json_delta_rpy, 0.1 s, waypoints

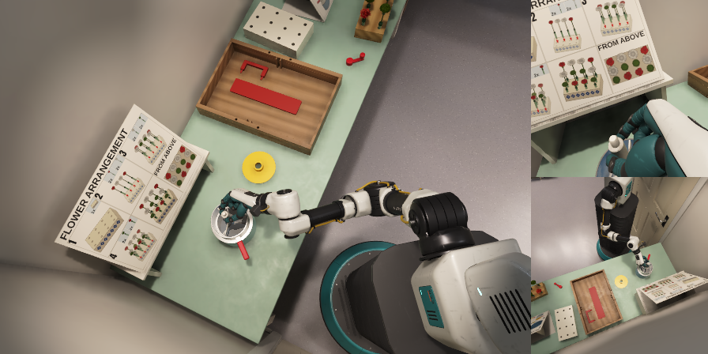R 527 -361 220, 72 32 -61, 42 -91 1, 7, tips 15 32 124, 15 63 125, 6 45 62, -10 42 56, -22 41 51. Base. Camera 332 -68 1436, 4 -30 -95, -98 19 -10

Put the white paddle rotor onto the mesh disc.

{"arm": {"position": {"x": 0.0, "y": -0.5, "z": -30.1}, "rotation": {"roll": 0.8, "pitch": -0.3, "yaw": 0.0}, "grip": 0.00, "thumb": {"thumb_x": 1.0, "thumb_y": 11.5, "thumb_z": -3.5}, "index": {"index_x": 2.1, "index_y": -10.3, "index_z": -3.9}, "middle": {"middle_x": 0.0, "middle_y": 0.0, "middle_z": -0.1}, "ring": {"ring_x": -0.3, "ring_y": -0.2, "ring_z": 0.0}, "little": {"little_x": 0.6, "little_y": -0.4, "little_z": 0.1}}, "base": {"forward": 0.0, "left": -0.1, "turn_left": 0.0}}
